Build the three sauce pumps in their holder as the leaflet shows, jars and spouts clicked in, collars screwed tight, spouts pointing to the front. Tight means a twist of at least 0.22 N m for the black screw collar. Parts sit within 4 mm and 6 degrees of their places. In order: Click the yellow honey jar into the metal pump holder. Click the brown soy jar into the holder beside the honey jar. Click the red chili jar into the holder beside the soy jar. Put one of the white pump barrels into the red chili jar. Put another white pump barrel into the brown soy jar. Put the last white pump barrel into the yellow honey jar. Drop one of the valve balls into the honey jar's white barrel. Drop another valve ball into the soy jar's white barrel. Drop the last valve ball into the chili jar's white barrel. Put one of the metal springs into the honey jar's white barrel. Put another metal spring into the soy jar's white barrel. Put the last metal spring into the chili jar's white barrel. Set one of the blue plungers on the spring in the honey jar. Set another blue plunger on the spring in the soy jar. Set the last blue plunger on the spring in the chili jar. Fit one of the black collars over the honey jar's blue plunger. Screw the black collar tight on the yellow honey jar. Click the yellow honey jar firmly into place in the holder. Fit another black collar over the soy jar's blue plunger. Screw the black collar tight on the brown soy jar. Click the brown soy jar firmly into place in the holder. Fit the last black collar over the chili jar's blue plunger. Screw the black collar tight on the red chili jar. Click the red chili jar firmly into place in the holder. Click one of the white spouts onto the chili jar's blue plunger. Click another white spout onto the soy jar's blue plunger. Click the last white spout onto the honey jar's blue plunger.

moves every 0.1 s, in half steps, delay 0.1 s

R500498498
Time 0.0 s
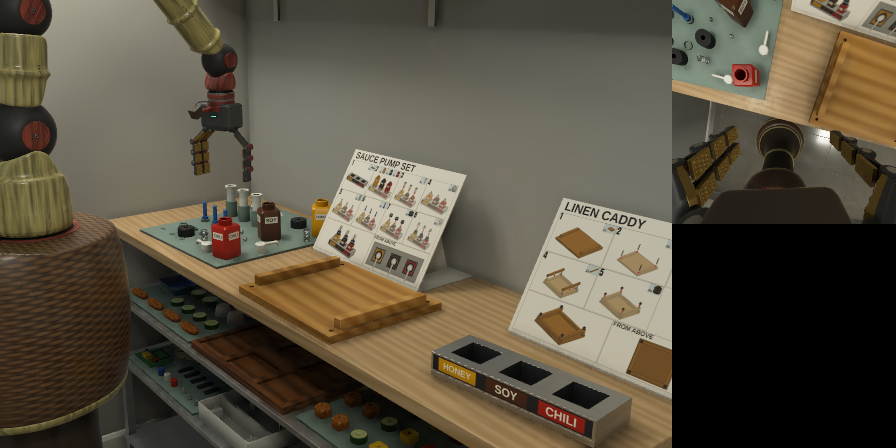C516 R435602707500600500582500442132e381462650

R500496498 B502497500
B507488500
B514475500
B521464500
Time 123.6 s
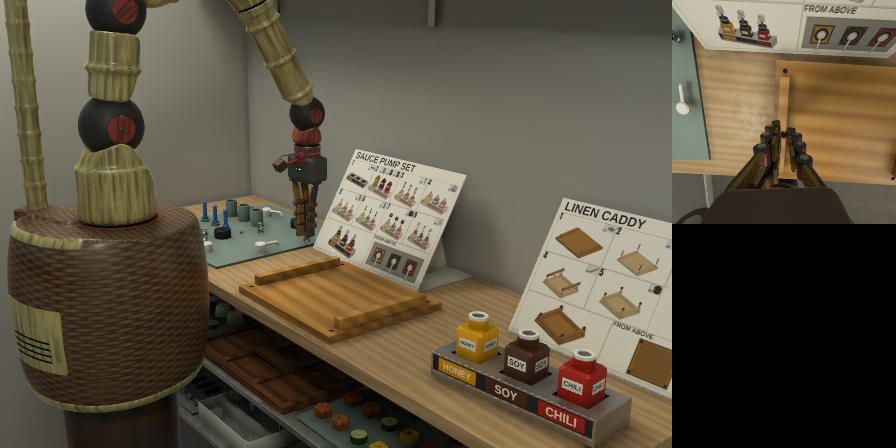C516 R488631698499600501567501426010e437476665

R561486402
R561486402
R561486402
R561486402
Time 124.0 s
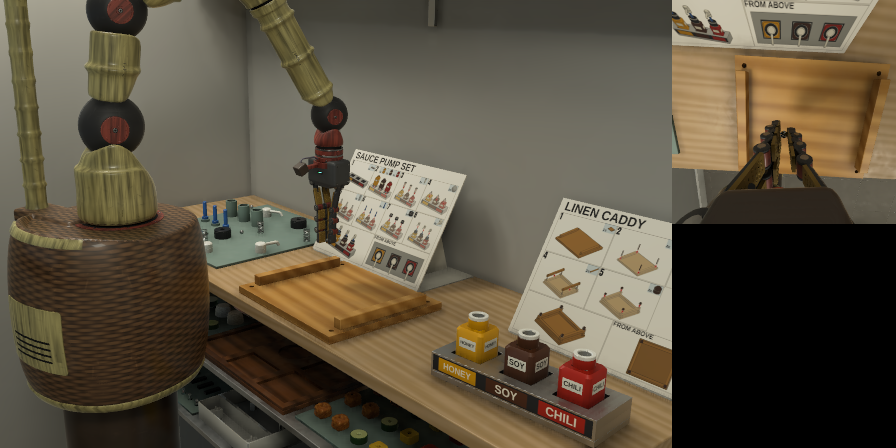C516 R501629678499600501567501426010e442476655

R561486404
R559486404
R561486404
R559486402
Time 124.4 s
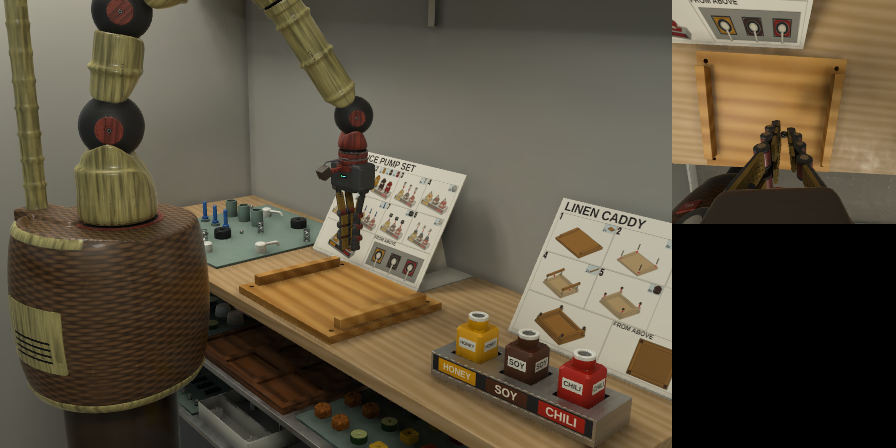C516 R513626658500600501567501426010e448477646

R559486402
R561486402
R561486402
R561486402
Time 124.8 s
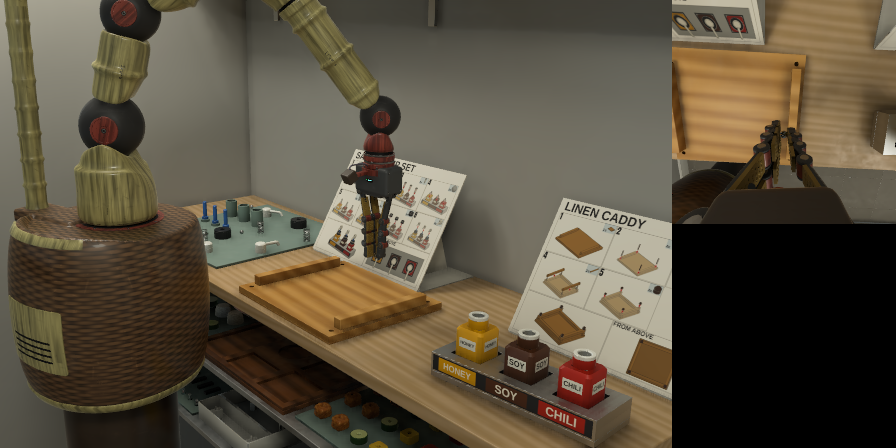C516 R526624637499600501567501426010e454480636

R561486402
R559486402
R559486402
R559486404
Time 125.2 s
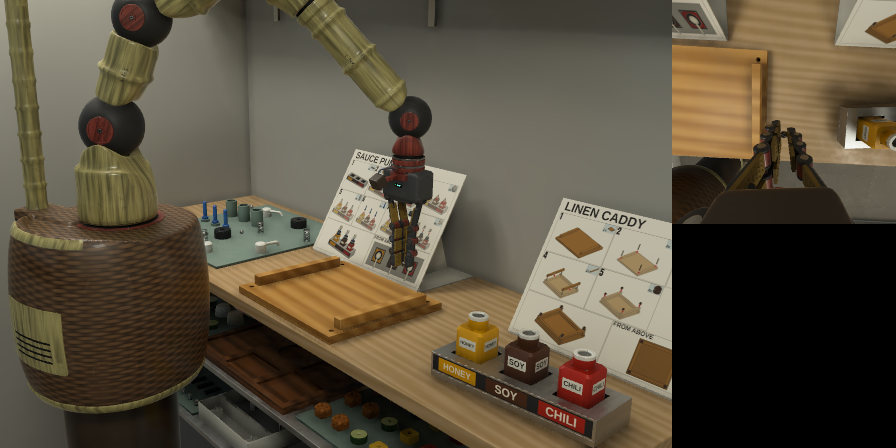C516 R539622616499600501567501426010e461485626

R559486404
R559484404
R559486404
R559486402
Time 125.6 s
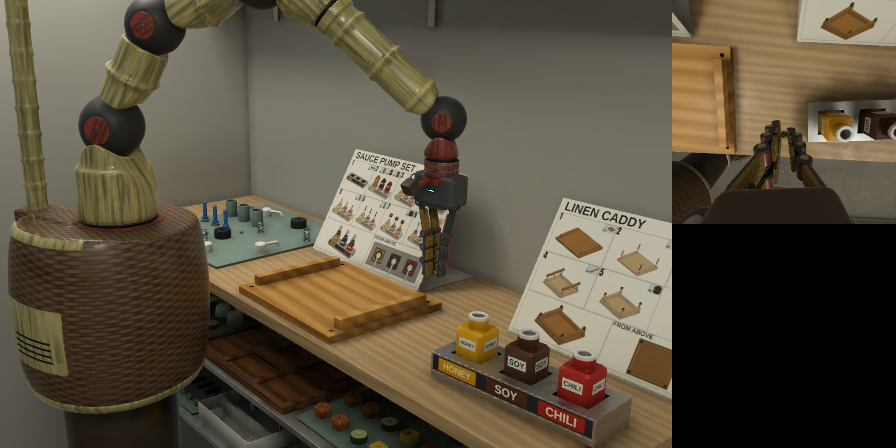C516 R552619596499600501567501426010e469493616

R557490404
R553498410
R539516435
R516538469
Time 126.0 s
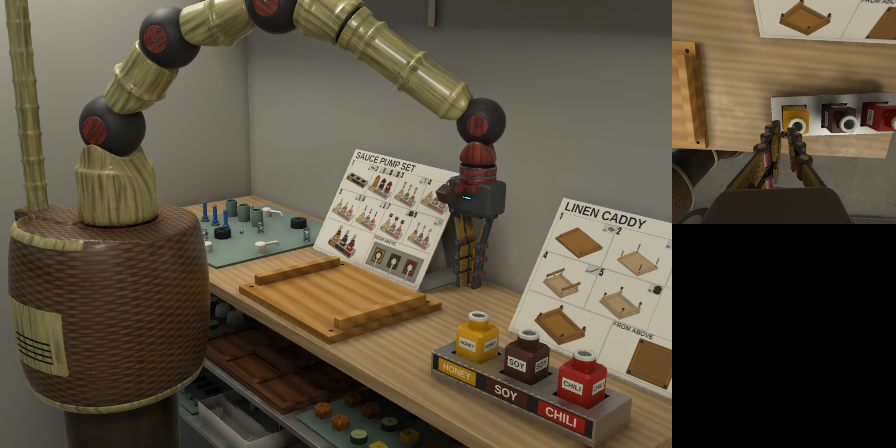C516 R565619576499600501567501426010e476505607

R500538496
R494518504
hold
R496496500
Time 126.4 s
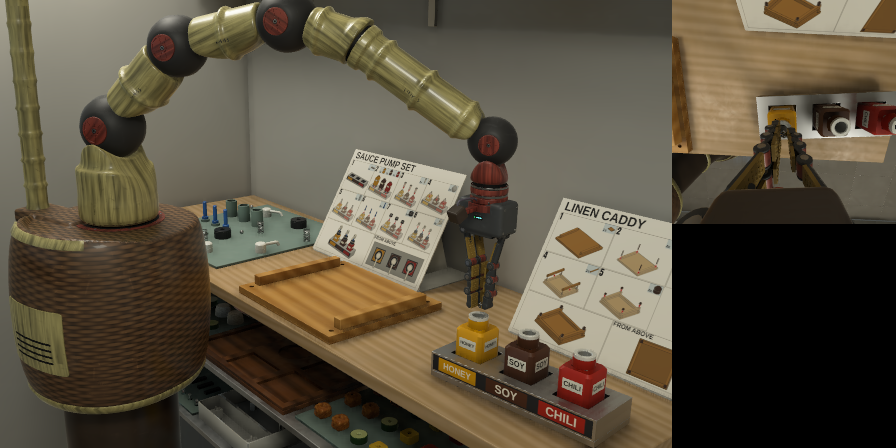C516 R566625574500600500567500426010e477507606

hold
hold
hold
R494496502
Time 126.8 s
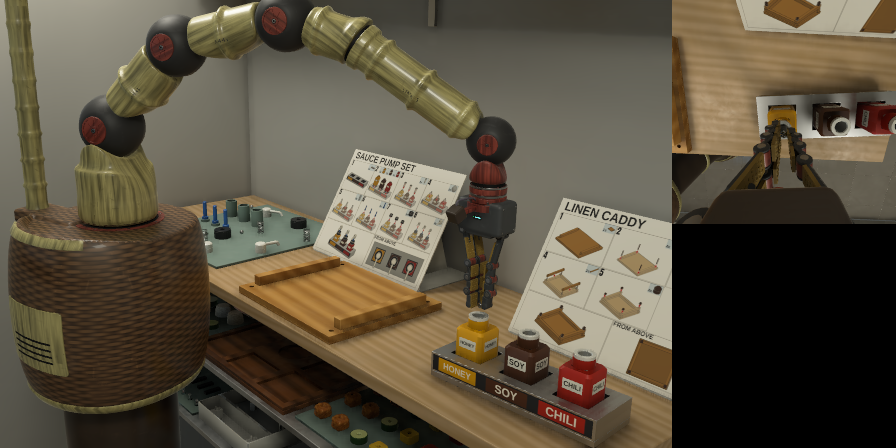C516 R566625574500600500567500426010e478508606

hold
hold
hold
hold
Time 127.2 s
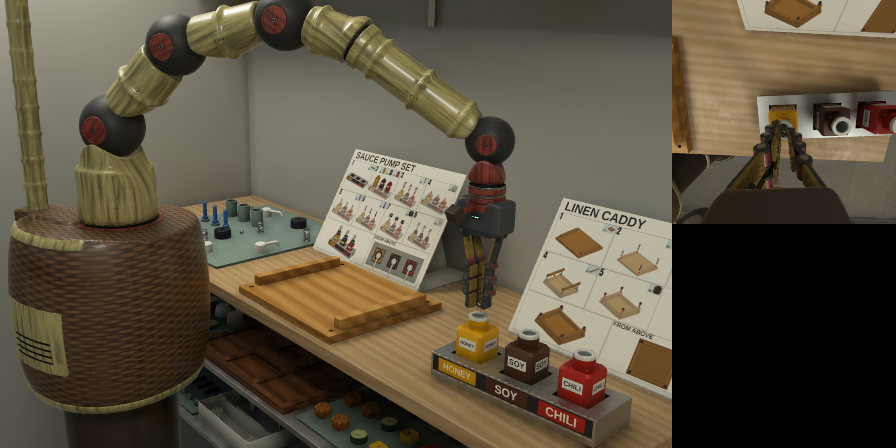C516 R566625575500600500567500426010e477507606

R496512500
R494522502
R494518502
R498502500
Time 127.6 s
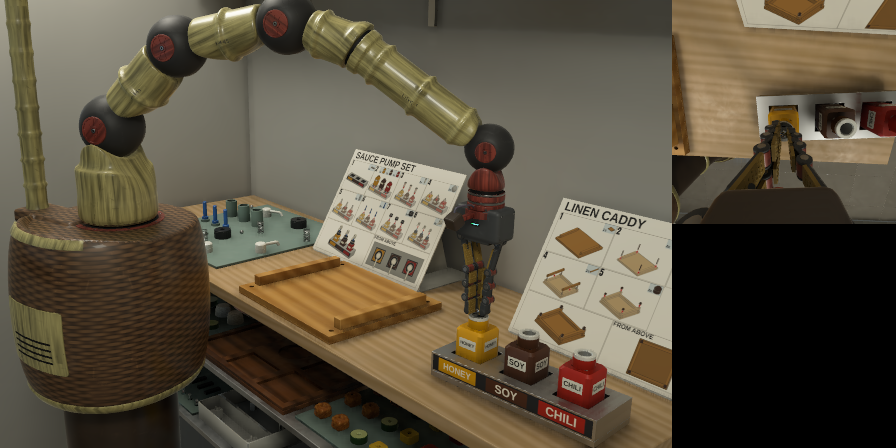C516 R565629575500600500567500426010e478509606

hold
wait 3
R496494500
hold
hold
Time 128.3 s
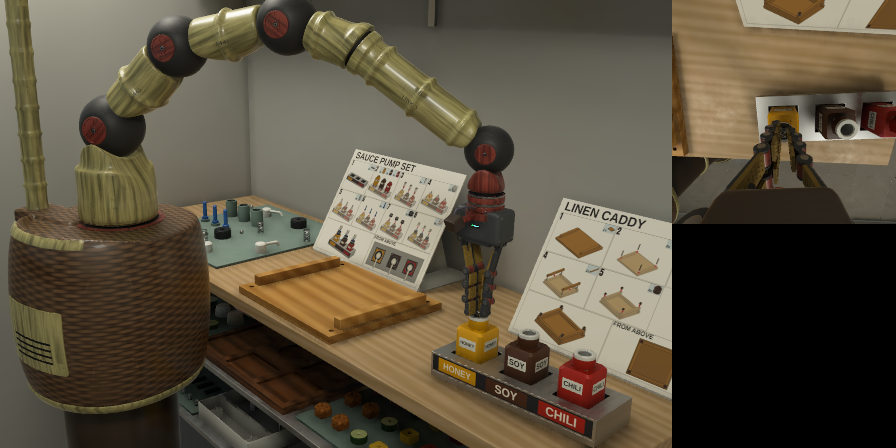C516 R565629575500600500567500426010e478509606

hold
R496496500500500500516
hold
hold
hold
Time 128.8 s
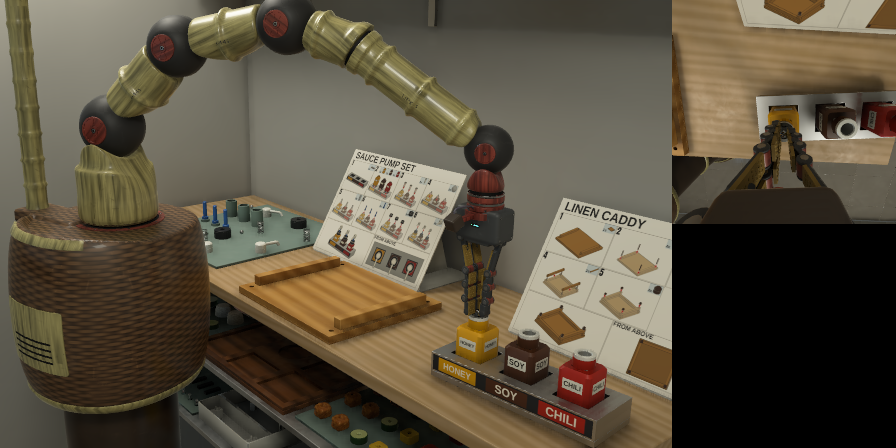C516 R565629575500600500567500426013e478509606

hold
hold
R496492500
R491472507
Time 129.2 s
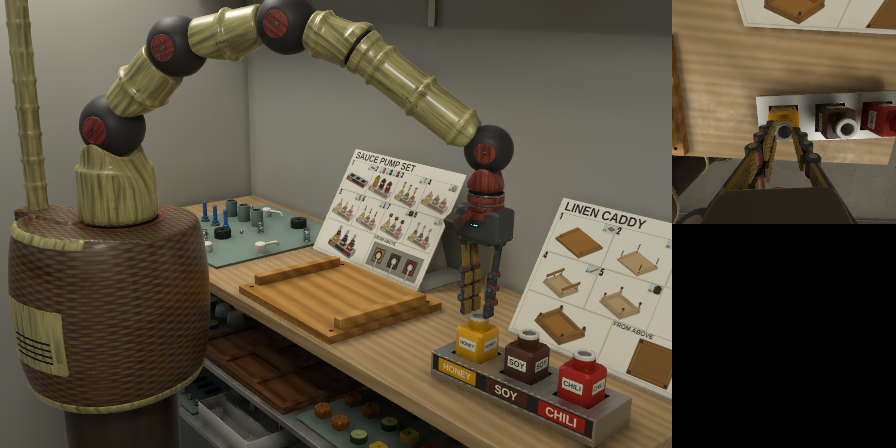C516 R565629575500600500567500426026e478509606

R484452521
R466456552
R446478582
R439492598
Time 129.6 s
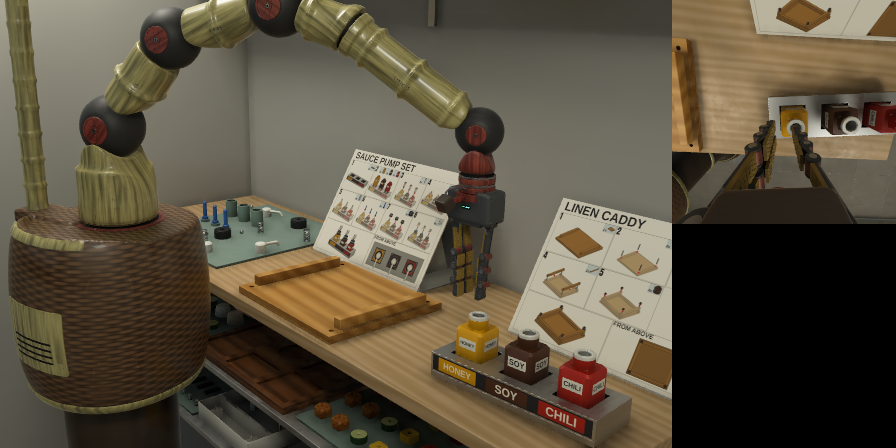C516 R559622585500600500567500426026e472498612

R439494600
R439496598
R439498596
R439496596
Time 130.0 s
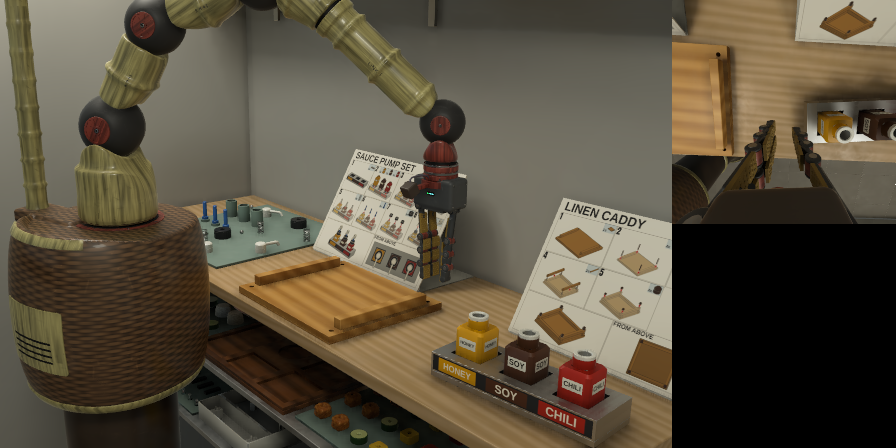C516 R547622606501600499567499426026e464488623

R437496598
R439498598
R439500598
R439502598
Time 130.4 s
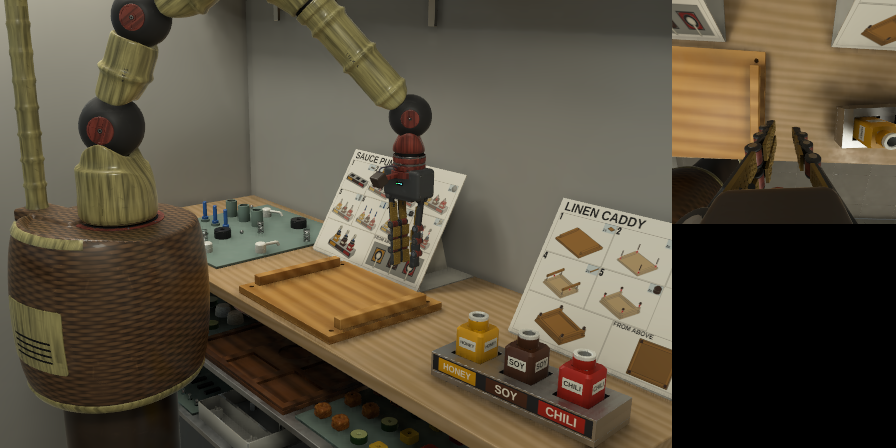C516 R534622627501600499567499426026e456481633

R437504598
R439504598
R439506598
R439508596
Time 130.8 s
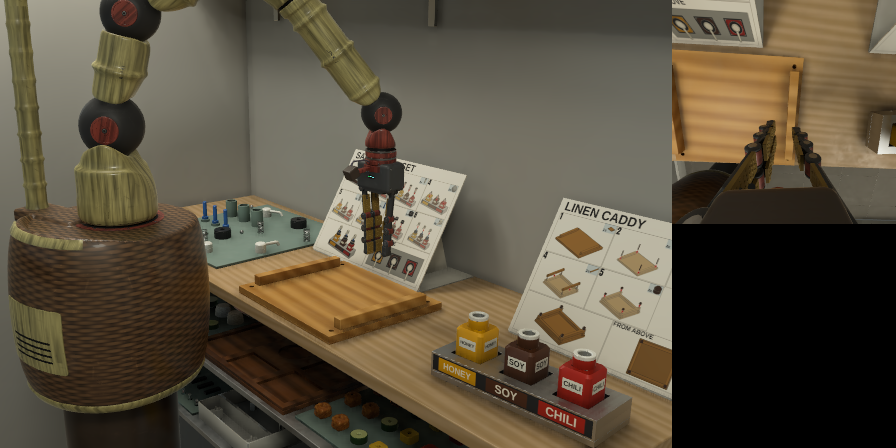C516 R521624648500600499567499426026e450478643

R439508596
R439508598
R441506598
R439508598
